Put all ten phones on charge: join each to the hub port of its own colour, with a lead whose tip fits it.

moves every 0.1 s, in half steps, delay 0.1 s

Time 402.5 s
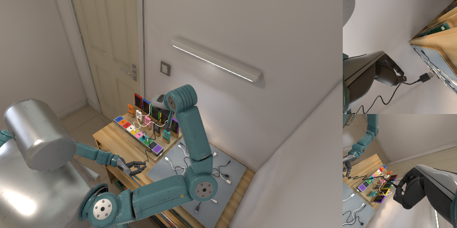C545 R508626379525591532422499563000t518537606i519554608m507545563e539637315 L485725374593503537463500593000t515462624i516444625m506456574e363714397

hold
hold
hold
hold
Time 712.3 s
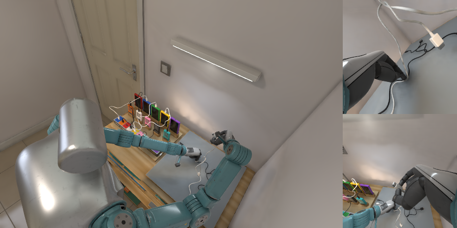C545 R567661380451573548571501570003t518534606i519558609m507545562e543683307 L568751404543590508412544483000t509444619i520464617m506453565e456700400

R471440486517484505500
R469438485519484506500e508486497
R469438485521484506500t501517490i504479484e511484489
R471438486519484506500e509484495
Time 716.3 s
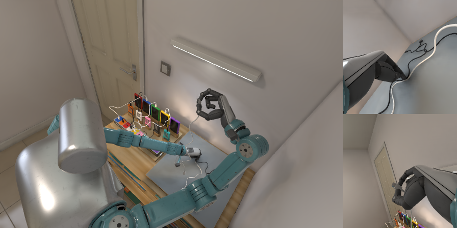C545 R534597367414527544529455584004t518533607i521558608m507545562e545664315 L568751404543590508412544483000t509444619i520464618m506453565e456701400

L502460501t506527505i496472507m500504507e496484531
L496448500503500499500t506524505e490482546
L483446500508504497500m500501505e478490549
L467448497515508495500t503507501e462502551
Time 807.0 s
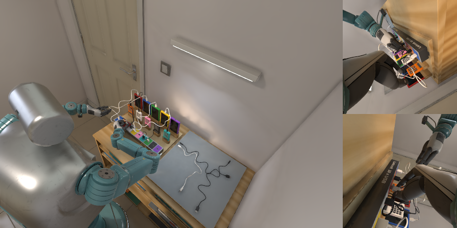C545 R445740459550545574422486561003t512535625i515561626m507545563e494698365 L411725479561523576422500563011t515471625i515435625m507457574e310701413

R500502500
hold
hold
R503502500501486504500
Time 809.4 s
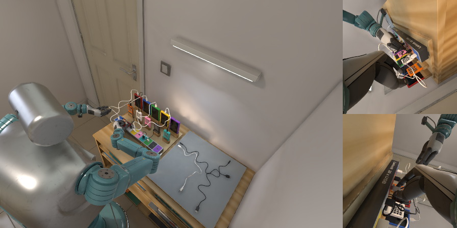C545 R445740459549545575422485561001t512537624i517561626m507545563e494698365 L411725479561522576422500563011t515471625i515435625m507457574e310701413

hold
hold
hold
R506506497503500506500
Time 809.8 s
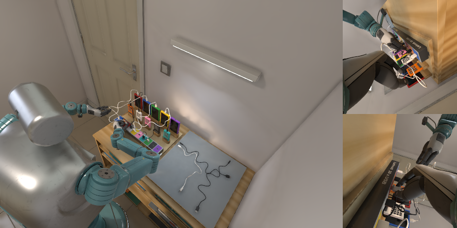C545 R445740459549545575422486560001t511537624i517561626m507545563e494698365 L411725479561523576422500563011t515471625i515435625m507457574e310701413

R509506497506500509500
R509506497506502509500
R507506499504502507500
hold
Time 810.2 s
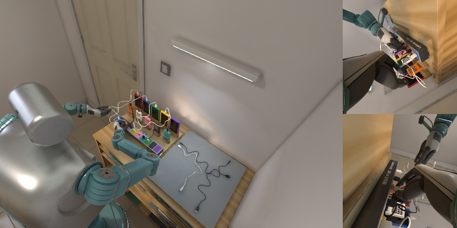C545 R445740459547545576423478560000t510538624i517562626m507545563e494701363 L411725479561522576422500563011t515471625i515435625m507457574e310701413

hold
R507508499503500503500
R509508497506500506500
R509512497503500506500
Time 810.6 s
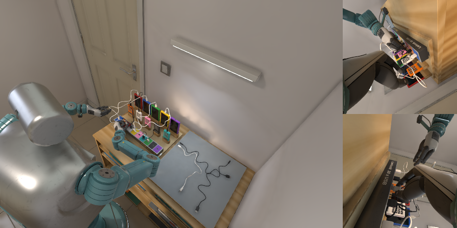C545 R445740459545544578423475559000t510538623i517562626m507545563e494701362 L411725479561522576422500563011t515471625i515435625m507457574e310701413

R509514497501502504500
hold
hold
hold
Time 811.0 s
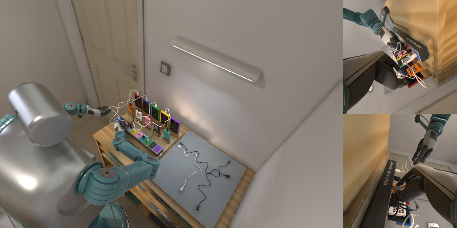C545 R445741459544543578424472559000t510539623i517563627m507545563e494703360 L411725479561522576422500563011t515471625i515435625m507457574e310701413

hold
R507512499t509527487i505466484
Rt509528487
R506512497497500497500
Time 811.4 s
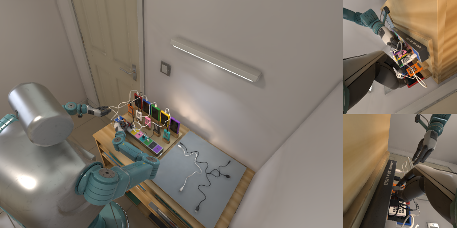C545 R446741459544543578424472559000t509539623i515563626m507545563e494703360 L411725479561522576422500563011t515471625i515435625m507457574e310701413

R506512497
R507512499
R507512499497502500500
hold
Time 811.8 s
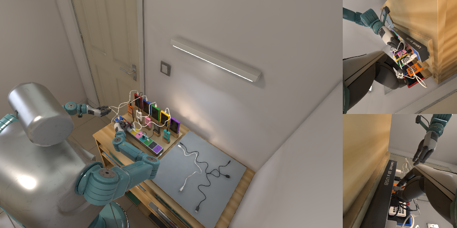C545 R445741459544543579423473558000t509539623i515563626m507545563e494703360 L411725479561522576422500563011t515471625i515435625m507457574e310701413

R507512499
hold
hold
R503508500t509526488i506468485m500499500
R500502500t508513495i504480492m500498503e501492507
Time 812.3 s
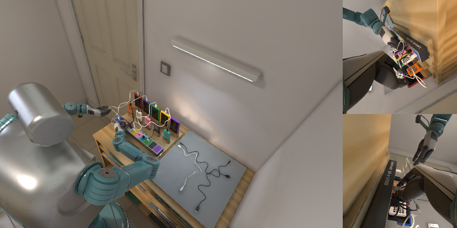C545 R445741459545543578424473559000t509539623i515563626m507545563e494703360 L411725479561522576422500563011t515471625i515435625m507457574e310701413

Rt507496500i501496498m500497506
R501502501497500497500t506489501i499503499m500499510
R499496501489502489500t505489501i498504499
R497484506482502479500t502491501
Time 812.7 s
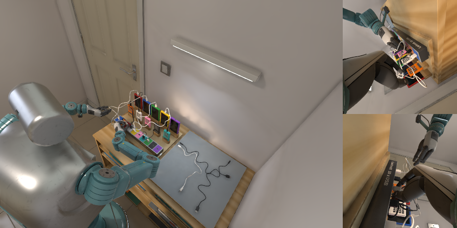C545 R445741459545544578424474559004t514534624i516564626m507542569e494702361 L411725479561523576422500563011t515471625i515435625m507457574e310701413

R494478506478502474500t500497501
R494480506478502474500
R496488501485502484500t499501500i500499500
R497496500
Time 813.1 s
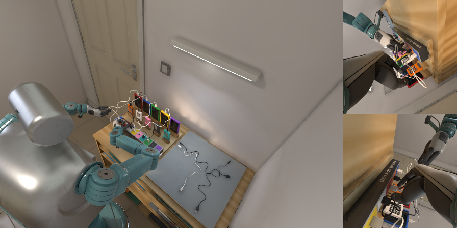C545 R445737460555546570422498563013t515527625i515566625m507543574e493693370 L411725479561522576422500563011t515471625i515435625m507457574e310701413

hold
hold
hold
hold
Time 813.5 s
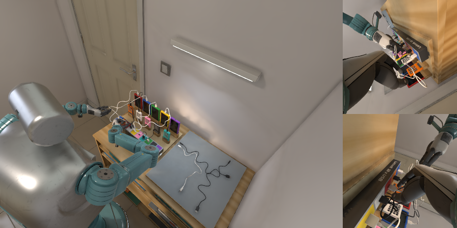C545 R445737460555547569422500563012t515528625i515566625m507543574e493693370 L411725479561523576422500563011t515471625i515435625m507457574e310701413

hold
R500496500503498503500t500506500i500496501
R500492500504498507500
R501494499504500507500i501495500
Rt500505500i501493500
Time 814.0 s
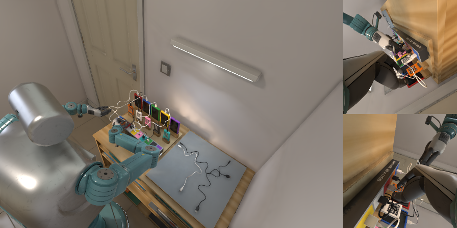C545 R444736460554547570422497562007t515532625i515563626m507543574e493694369 L411725479561523576422500563011t515471625i515435625m507457574e310701413

R503504497501500501500t500501499i500497499
R504508496503500503500t501512496i502487495m500500499
R504510496506500506500t500502500i500497500m499500501
R503514494507500510500t500504499i501493498m499500500
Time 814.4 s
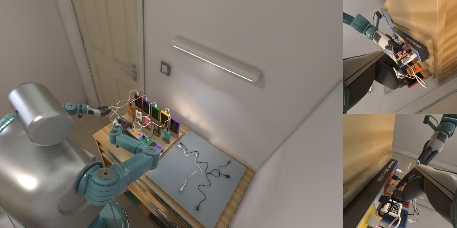C545 R445737459553547571422494562000t515537623i516557625m507543574e494695368 L411725479561523576422500563011t515471625i515435625m507457574e310701413

Rt501504499i501493498m500500499
Rt502507498i502490497m500500497
Rt502507498i502490497
Rt502508497i502489496m500500497
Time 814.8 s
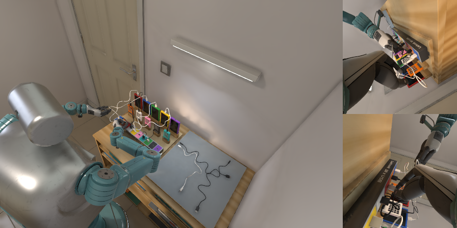C545 R445737459551546573422487562000t514539623i516556625m506543573e495697366 L411725479561522576422500563011t515471625i515435625m507457574e310701413

Rt502509497i502488496m500500497
R504514499499500501500t502510497i502487495
R504518499500500503500t502511497i503486495m500500497
R506520497501500504500t502512496i503485494m500500497e500508494
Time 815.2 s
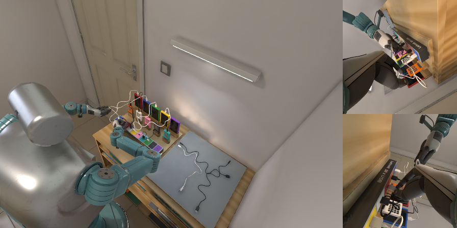C545 R445737459550546573422486562000t514539623i516555625m506544569e495697366 L411725479561522576422500563011t515471625i515435625m507457574e310701413

R504522496503500506500m500500497e500510492
R504522496t502509497i502487495m500500497
R506522497t502506498i501490496
Rt502504499i501491497m500501498
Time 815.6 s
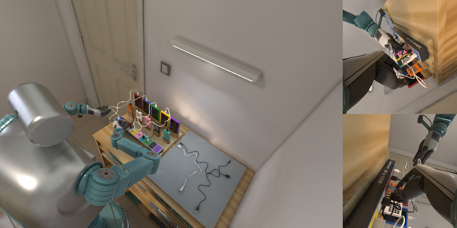C545 R445737459548545575423482561000t513540623i516556626m506544565e495698364 L411725479561522576422500563011t515471625i515435625m507457574e310701413

Rt502503500i501492498
Ri501492498
Rt502502500i501493498m500500501
R504518499499502501500t502501500m500499502
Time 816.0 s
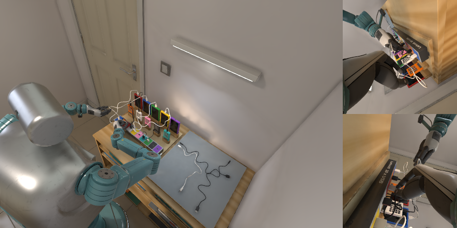C545 R445738459548545575423482561000t513541624i516557626m506545564e495699364 L411725479561522576422500563011t515471625i515435625m507457574e310701413

R504520496t502500500i501493498m500499503
R504522496497500503500m500499503
R506522497t502499500i501494498m500500503
Rm500500503
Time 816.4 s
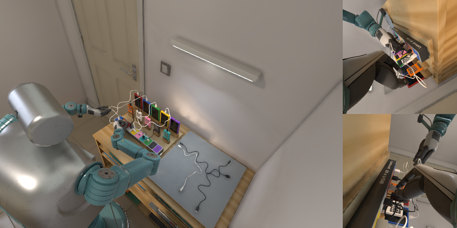C545 R445738459548545575423480561000t512541623i516558626m506543567e495699364 L411725479561522576422500563011t515471625i515435625m507457574e310701413

R506522494i501493499m500500503
Rt503498501m500500503
Ri501492498
R504520499
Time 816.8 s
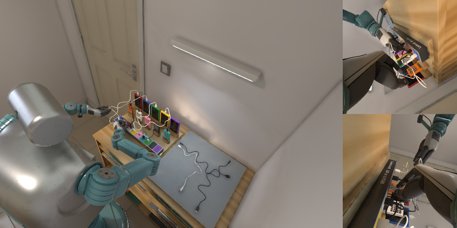C545 R445739458548545575423480561000t513540624i515561628m506544571e495700363 L411725479561522576422500563011t515471625i515435625m507457574e310701413

Rm500500501
R503518497t501499500i501493498 L501498501t500504500i500497500
R503514497t501494501i500499499m500500502 L503496500497500503500
R503508497t501488500i500505498m500500502 L504488499494500506500i500497500e494484511
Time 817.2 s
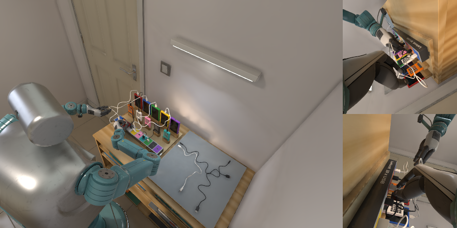C545 R445739459548545575423480561000t514538624i515561627m506544572e495700363 L411724479561523576422500563013t515473625i515433625m507457574e310701413

R500500497t501488500i500507498m500500502 L506480497491500506500
R494490494i500506499 L506474494489500508500
R489476489i500505499 L506468494486500511500
R486462483i500502500 L507464493484500513500
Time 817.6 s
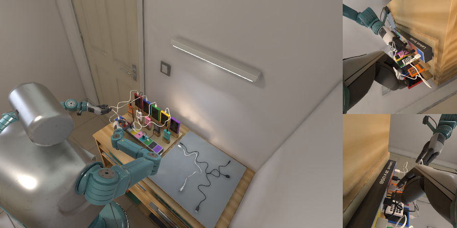C545 R444737457548546574423481561015t515526624i515569625m506544574e496699364 L412719478559533574422500562016t515475625i515431626m507457574e307691419

R485452482i500499500 L506464492484500513500
R489440480497500500500i500499500e515470513 L506464492484500513500
R496428482493500499500i500499500e521456519 L507464493482500513500
R504418484486500497500e527442521 L507464493482500513500
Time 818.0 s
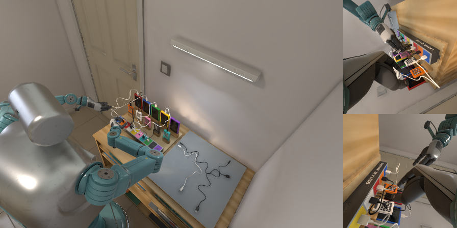C545 R442724453548548573423483562016t515525624i515568625m506544574e499693366 L413712476555547569422500562017t515475625i515431626m507457574e307681425

R511416486479500496500e527430524 L507464493484500513500
R514422486476498496500e525424523 L507468493486500511500
R514432489476498496500 L507472493487500510500
R513450490480500497500 L504480496490500507500
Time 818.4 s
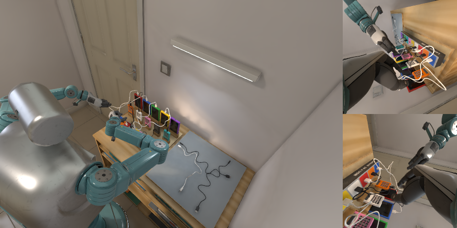C545 R444709450549556567422493562016t515525624i515569625m506544574e504681369 L415706474551557564422500562017t515475625i515431626m507457574e308677428

R507468493484500498500 L503486497493500504500
R504484496 L501492499
R503494500497500500500
hold
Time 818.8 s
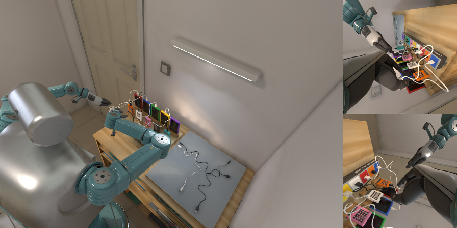C545 R446703448549562562422500562016t515525624i515569625m506544574e506673371 L415703474549561562422500562017t515475625i515431626m507457574e310676430

hold
hold
B500500494
B500500479
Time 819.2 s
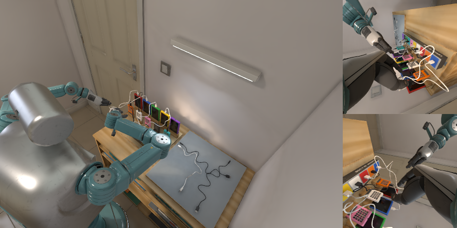C545 R446703449549562561422500562016t515525624i515569625m506544574e506673371 L415703474549561562422500562017t515475625i515431626m507457574e310676430

B499500462
B499500450
L501500499 B499500448
B500500455
